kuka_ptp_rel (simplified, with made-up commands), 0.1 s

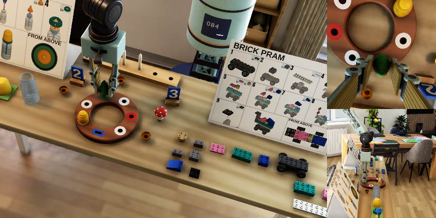R joints 22 43 99 0 38 -22, 776 -297 66, 0 0 -100, 0 -100 0, 38. Torso joints 154. Camera 1690 69 1123, -64 -10 -76, -27 96 10

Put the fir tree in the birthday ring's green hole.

PTP_REL {A1 0.01, A2 0.21, A3 0.01, A4 0.00, A5 -0.20, A6 -0.02}
GRIP(33.7)
